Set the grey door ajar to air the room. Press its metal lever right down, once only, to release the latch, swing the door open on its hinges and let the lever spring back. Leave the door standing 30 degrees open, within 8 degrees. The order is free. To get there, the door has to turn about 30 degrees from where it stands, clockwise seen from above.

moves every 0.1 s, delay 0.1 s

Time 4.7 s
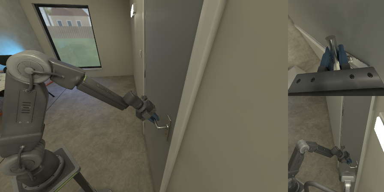C532 R517600351568573496573433513016

R500509497483500497500
R500511496481500497500
R501510495481500497500
R501510494481500498500
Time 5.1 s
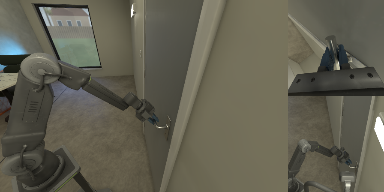C532 R517603350571568482571434526016

R501510494481500498500
R501510493481500498500
R501510492481500498500
R501509491481500498500
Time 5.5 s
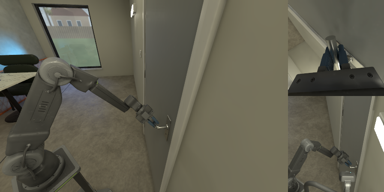C532 R517607348573559465568440542016

R501509491481500498500
R501508490482500498500
R501508490483500498500
R501506491486500499500
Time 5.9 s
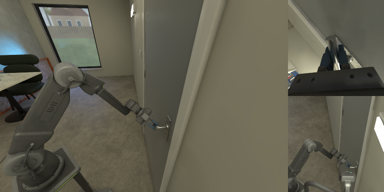C532 R517610345575545453566449555016

R501507491488500501500
R500507491491500503500
hold
hold
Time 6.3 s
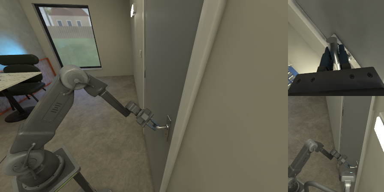C532 R518610345577538448564451560017

R496507491
R491507491494501503500
R480507490494503503500
R471507490494504504500
